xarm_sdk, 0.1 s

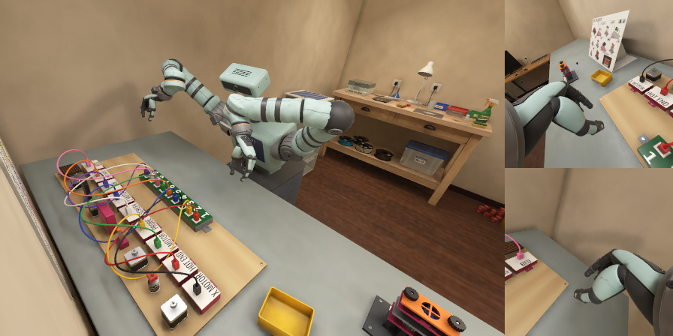R 497 -284 212, 33 -2 -95, 11 -99 7, 18, tips 12 18 105, 13 60 105, 6 37 62. L 494 252 202, 38 0 -93, 0 -100 0, 18, tips 13 -18 105, 13 -61 106, 5 -37 62. Base. Camera 910 631 565, -67 -53 -51, -67 74 12
right.set_servo_cartesian([497.0, -283.9, 212.2, 176.1, -18.6, 7.8])
right.set_gripper_position(186)
right.move_thumb(12.2, 18.0, 104.9)
right.move_index(13.1, 59.7, 105.5)
right.move_middle(5.6, 36.8, 61.9)
left.set_servo_cartesian([493.8, 252.5, 201.6, -180.0, -22.1, 0.2])
left.set_gripper_position(187)
left.move_thumb(12.9, -18.4, 104.7)
left.move_index(12.7, -60.6, 105.7)
left.move_middle(5.1, -36.8, 62.1)
base.move(0.0, 0.0, 0.0)

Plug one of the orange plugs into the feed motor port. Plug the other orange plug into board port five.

right.set_servo_cartesian([487.9, -276.6, 216.1, 179.5, -21.7, 1.1])
right.move_thumb(12.4, 18.0, 104.9)
right.move_middle(5.6, 36.9, 61.9)
left.set_servo_cartesian([487.7, 281.2, 214.0, -179.9, -22.1, 0.3])
left.set_gripper_position(188)
left.move_thumb(12.9, -18.5, 104.7)
left.move_index(13.2, -60.3, 105.1)
left.move_middle(4.8, -36.2, 61.6)
base.move(0.0, 0.1, 0.0)
